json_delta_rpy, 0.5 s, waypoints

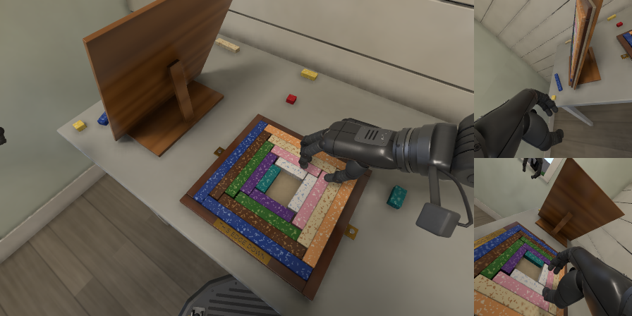R 380 -113 877, 12 19 -97, 50 84 23, 34, tips 15 22 124, 24 71 126, 6 72 125, -10 40 66, -21 39 60. L 304 412 975, 0 0 -100, -100 0 0, 34, tips 15 -23 124, 24 -71 125, 6 -72 125, -10 -40 66, -22 -39 60. Base. Head 6 47. Camera 155 9 1241, 54 7 -84, 10 -99 -2

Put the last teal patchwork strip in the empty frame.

{"right": {"position": {"x": -10.2, "y": -173.4, "z": -6.0}, "rotation": {"roll": -11.6, "pitch": 7.1, "yaw": -1.2}, "grip": 0.36, "thumb": {"thumb_x": -0.1, "thumb_y": 0.1, "thumb_z": 0.0}, "ring": {"ring_x": -0.1, "ring_y": 0.0, "ring_z": -0.6}, "little": {"little_x": 0.2, "little_y": -0.1, "little_z": 0.0}}, "left": {"position": {"x": -0.1, "y": -0.4, "z": 0.5}, "rotation": {"roll": 0.1, "pitch": 0.0, "yaw": 0.0}, "grip": 0.36, "thumb": {"thumb_x": 0.2, "thumb_y": 0.5, "thumb_z": 0.0}, "little": {"little_x": 0.2, "little_y": 0.0, "little_z": 0.1}}, "base": {"forward": 0.0, "left": 0.1, "turn_left": 0.0}}
